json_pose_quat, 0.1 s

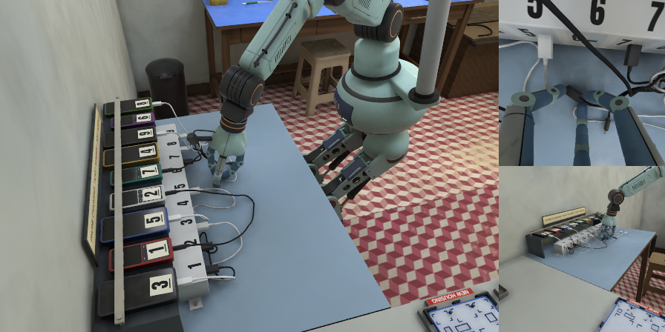R 556 361 24, 24 -2 -97, -40 -91 -8, 26, tips 0 -35 147, 12 7 147, -12 7 146. Base. Camera 655 1061 672, -18 -73 -66, -97 25 0
{"arm": {"position": [0.556, 0.361, 0.024], "rotation": [0.017, -0.970, 0.209, -0.122], "gripper": 0.026, "thumb": [0.000, -0.035, 0.147], "index": [0.012, 0.007, 0.147], "middle": [-0.012, 0.007, 0.146]}, "base": [0.000, 0.000, 0.000]}

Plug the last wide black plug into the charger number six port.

{"arm": {"position": [0.555, 0.362, 0.022], "rotation": [0.025, -0.967, 0.208, -0.145], "thumb": [0.000, -0.036, 0.147], "middle": [-0.012, 0.007, 0.147]}}
